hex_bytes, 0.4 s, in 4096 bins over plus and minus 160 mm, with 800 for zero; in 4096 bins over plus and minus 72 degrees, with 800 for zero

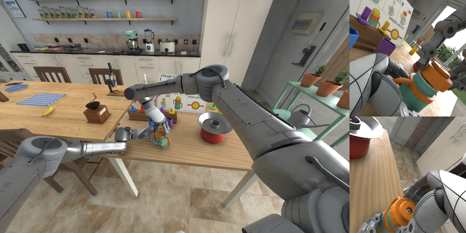R -76 467 466, 0 100 0, 72 0 -70, 52, tips 13 15 134, 26 83 135, 7 83 135, -11 47 61. L -80 543 472, 85 25 -46, -48 1 -88, 54, tips 12 -12 134, 25 -82 136, 7 -83 135, -11 -81 131. Base. Head -17 38. Camera 1357, 0 62 78, 100 0 0

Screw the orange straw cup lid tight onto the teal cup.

803803888800800800A5C80080080D8008008008008008008008008008008008008008008009F7800800800800800800800800800800800800800800800800800
